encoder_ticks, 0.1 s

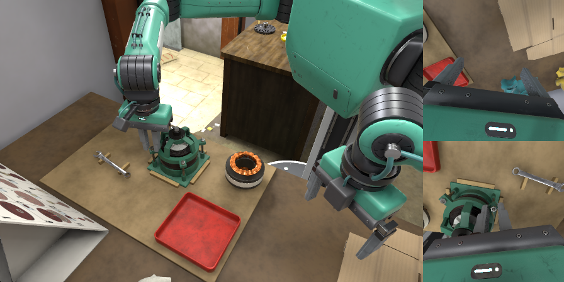R joints 93 19 -93 84 93 -88 -168, 634 -32 918, 0 0 -100, 80 -61 0, 17. L joints 98 75 -82 124 101 -102 50, 441 369 1014, 0 0 -100, 0 100 0, 110. Torso joints 563. Base. Camera 754 502 1446, -35 -63 -69, -89 46 2
3102,2261,989,3001,3101,1045,138,17,3168,2903,1114,3457,3196,887,2617,110,563,0,0,2048

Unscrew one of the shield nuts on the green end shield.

3097,2260,985,3000,3098,1051,190,17,3161,2905,1109,3461,3187,896,2616,110,571,0,0,2048
